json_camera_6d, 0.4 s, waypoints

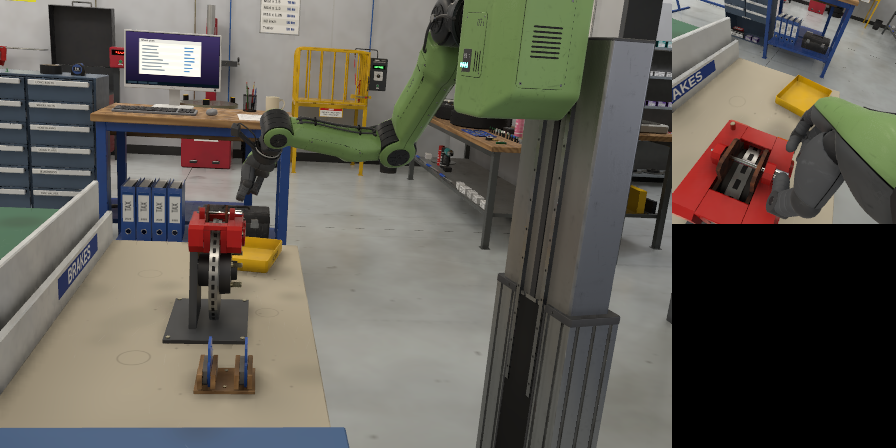R -231 -54 1619, -39 91 13, -11 -18 98, 16, tips 17 25 106, 17 69 107, 7 43 74, -10 40 66. Base. Camera 679, 6 -97 -25
{"arm": {"position": [-0.231, -0.054, 1.619], "rotation": [-0.915, -0.367, -0.170, -0.108, -0.183, 0.977], "gripper": 0.016, "thumb": [0.017, 0.025, 0.106], "index": [0.017, 0.069, 0.107], "middle": [0.007, 0.043, 0.074], "ring": [-0.010, 0.040, 0.066]}, "base": [0.000, 0.000, 0.000]}

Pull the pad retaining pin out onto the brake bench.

{"arm": {"position": [-0.232, -0.012, 1.629], "rotation": [-0.916, -0.370, -0.157, -0.110, -0.143, 0.983], "gripper": 0.017, "thumb": [0.017, 0.025, 0.106], "index": [0.017, 0.069, 0.107], "middle": [0.007, 0.043, 0.074], "ring": [-0.010, 0.040, 0.066]}, "base": [0.000, 0.000, 0.000]}
